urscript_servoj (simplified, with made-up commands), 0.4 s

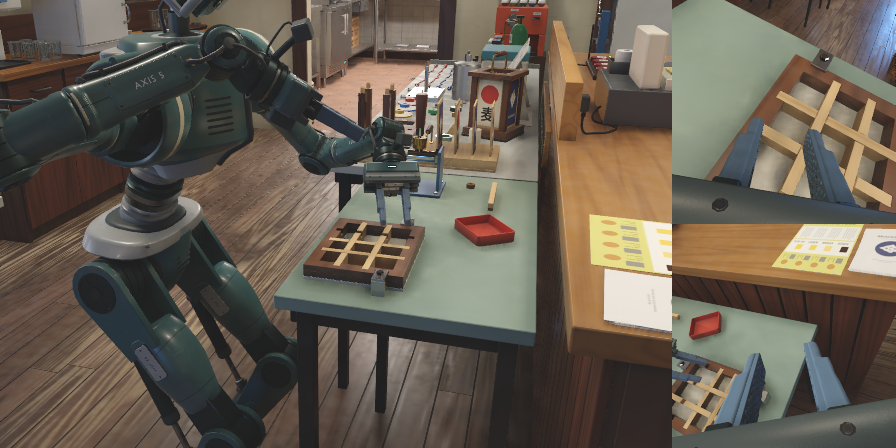R joints 146 87 -119 138 87 -53 -152, 417 -234 328, 74 42 -52, 50 -87 1, 36. L joints 24 36 -30 118 -110 68 -26, 433 64 81, 25 -74 -62, -94 -33 0, 36. Torso joints 350. Base. Camera 654 -1129 552, -26 89 -37, 96 28 0
right: servoj([2.5484, 1.5232, -2.0702, 2.4010, 1.5253, -0.9234, -2.6565])
right: rq_move(172)
left: servoj([0.4166, 0.6223, -0.5246, 2.0570, -1.9282, 1.1883, -0.4528])
left: rq_move(171)
set_torso([0.350])
set_base([0.000, 0.000, 0.0000])

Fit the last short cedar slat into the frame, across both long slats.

left: servoj([0.3335, 0.6443, -0.4477, 2.1429, -2.1845, 1.1657, -0.1603])
